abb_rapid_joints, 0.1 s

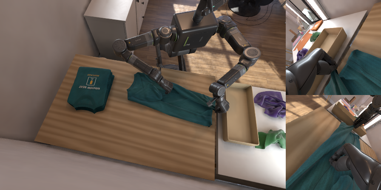R joints 86 87 -94 131 93 -43 -22, 345 -257 17, 0 0 -100, 50 87 1, 0, tips 15 45 123, 22 49 125, 6 48 125, -13 47 122, -28 49 109. L joints 102 7 -103 72 63 -88 104, 613 27 62, 0 0 -100, -81 -58 0, 0, tips 13 -47 123, 22 -48 125, 1 -51 127, -13 -47 122, -28 -49 110. Torso joints 210. Base. Camera 805 -544 1070, -39 8 -92, 22 97 -1
T_ROB_R: MoveAbsJ [85.9,87.2,-94.2,131.0,92.7,-43.3,-22.3], vmax, fine, tool0;
T_ROB_R: g_MoveTo 0.0;
T_ROB_R: Set_thumb [14.7,45.2,122.8];
T_ROB_R: Set_index [22.0,49.3,125.4];
T_ROB_R: Set_middle [6.4,48.3,125.1];
T_ROB_R: Set_ring [-12.7,46.8,121.7];
T_ROB_R: Set_little [-27.6,48.7,109.1];
T_ROB_L: MoveAbsJ [102.4,6.5,-103.1,72.4,62.6,-87.7,104.2], vmax, fine, tool0;
T_ROB_L: g_MoveTo 0.0;
T_ROB_L: Set_thumb [12.8,-47.0,123.3];
T_ROB_L: Set_index [21.7,-47.6,124.8];
T_ROB_L: Set_middle [1.1,-51.1,126.6];
T_ROB_L: Set_ring [-12.5,-47.2,121.5];
T_ROB_L: Set_little [-27.8,-48.7,109.5];
Set_torso [209.8];
Set_base [0.0,0.0,0.0];

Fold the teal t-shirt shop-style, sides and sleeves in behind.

T_ROB_R: MoveAbsJ [85.8,87.1,-94.4,130.9,92.5,-43.1,-22.3], vmax, fine, tool0;
T_ROB_R: Set_thumb [19.9,75.4,105.9];
T_ROB_R: Set_index [18.3,28.2,114.6];
T_ROB_R: Set_middle [5.1,38.9,119.9];
T_ROB_R: Set_ring [-12.7,46.7,121.7];
T_ROB_R: Set_little [-27.5,48.6,109.1];
T_ROB_L: MoveAbsJ [102.3,6.1,-103.1,71.9,62.4,-88.4,105.4], vmax, fine, tool0;
T_ROB_L: Set_thumb [19.8,-79.8,104.2];
T_ROB_L: Set_index [18.2,-27.9,114.9];
T_ROB_L: Set_middle [4.4,-39.2,119.8];
T_ROB_L: Set_little [-27.8,-48.6,109.5];
Set_base [-0.2,0.0,0.0];
